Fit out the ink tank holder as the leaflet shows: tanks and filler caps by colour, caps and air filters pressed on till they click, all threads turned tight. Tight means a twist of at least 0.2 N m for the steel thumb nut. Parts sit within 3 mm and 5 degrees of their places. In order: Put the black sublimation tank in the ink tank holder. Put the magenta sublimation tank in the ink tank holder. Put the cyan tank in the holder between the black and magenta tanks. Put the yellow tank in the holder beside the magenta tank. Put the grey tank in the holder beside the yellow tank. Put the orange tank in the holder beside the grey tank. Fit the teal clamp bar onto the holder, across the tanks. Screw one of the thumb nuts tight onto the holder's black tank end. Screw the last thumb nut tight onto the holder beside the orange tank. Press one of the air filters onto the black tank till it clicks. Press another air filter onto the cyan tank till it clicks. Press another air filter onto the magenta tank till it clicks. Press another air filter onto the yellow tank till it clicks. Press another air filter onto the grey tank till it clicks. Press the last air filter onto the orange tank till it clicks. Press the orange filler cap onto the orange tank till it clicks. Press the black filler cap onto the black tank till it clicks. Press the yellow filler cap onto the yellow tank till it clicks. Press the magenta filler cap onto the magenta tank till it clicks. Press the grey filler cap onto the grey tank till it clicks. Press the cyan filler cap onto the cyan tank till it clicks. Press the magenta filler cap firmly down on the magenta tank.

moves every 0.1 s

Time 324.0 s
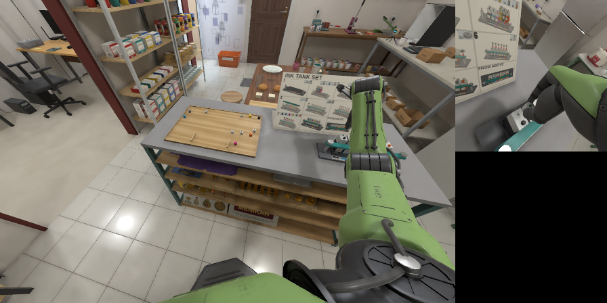C549 R637609380500600500595499533003t515534624i516560625m507545566r490542558e592582304

R499519500
R500507500500500500500
hold
hold
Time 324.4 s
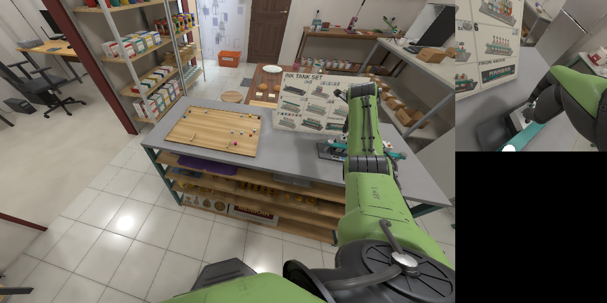C549 R637612380500600500595499532003t515534624i516560625m507545566r490542558e592584304

hold
hold
R499501500500500499500t502510497i501491497m500500499r500501499
R498502500t502511497i501490497m500500498
R498502499501499498500r500501498
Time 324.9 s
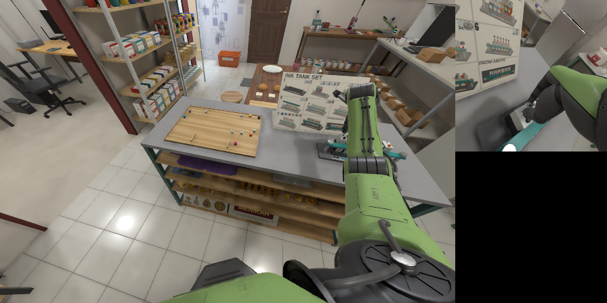C549 R637613380501600500595499532003t516534624i516560625m507545565r490543557e592585303

R498502500m500500498
R499503499
R500504500500500500500i502489497
R500504500
